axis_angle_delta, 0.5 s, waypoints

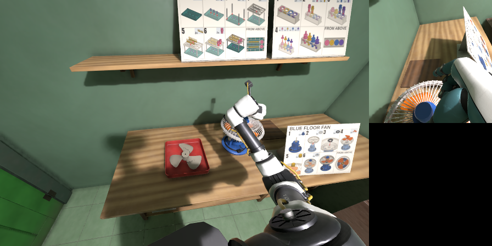R 469 -590 320, 66 -32 -68, -44 -90 0, 72, tips 15 -13 123, 15 105 124, 7 44 74, -10 40 66, -21 39 59. Base. Camera 72 -37 704, 72 -29 -63, -37 -93 0

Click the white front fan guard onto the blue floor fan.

position: -2.2 0.9 2.9; rotation: 0.66 0.73 0.16 0.2; thumb: 0.0 0.0 0.0; index: 0.0 0.0 0.0; middle: 0.0 0.0 0.0; ring: 0.0 0.0 0.0; little: 0.1 0.0 0.1
base: 0.0 0.0 0.0
